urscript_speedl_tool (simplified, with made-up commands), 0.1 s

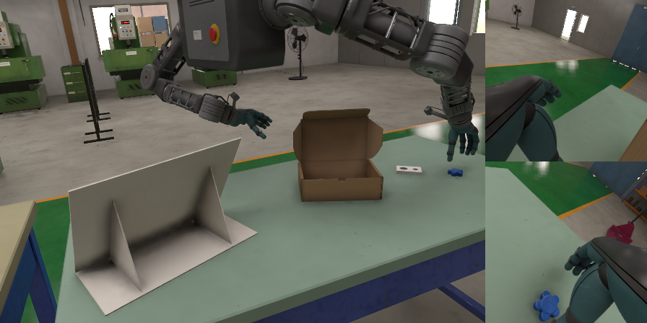R 702 447 1147, -1 100 0, 81 1 59, 84, tips 15 -3 124, 21 96 125, 4 97 125, -13 97 122. L 65 334 1211, 77 63 -9, -19 9 -98, 96, tips 15 25 115, 21 -119 116, 4 -119 117, -13 -120 114. Base. Camera 521, -2 35 94, 100 7 0

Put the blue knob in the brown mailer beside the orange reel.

right: speedl(in_tool([0.000, 0.000, 0.000, 0.00, 0.00, 0.00]), a=5)
right: rq_move(31)
right: set_thumb([0.000, 0.000, 0.000])
right: set_index([0.000, 0.000, 0.000])
right: set_middle([0.000, 0.000, 0.000])
right: set_ring([0.000, 0.000, 0.000])
left: speedl(in_tool([0.000, 0.000, 0.000, 0.00, 0.00, 0.00]), a=5)
left: rq_move(0)
left: set_thumb([0.000, 0.000, 0.000])
left: set_index([0.000, 0.000, 0.000])
left: set_middle([0.000, 0.000, 0.000])
left: set_ring([0.000, 0.000, 0.000])
set_base([0.000, 0.000, 0.00])
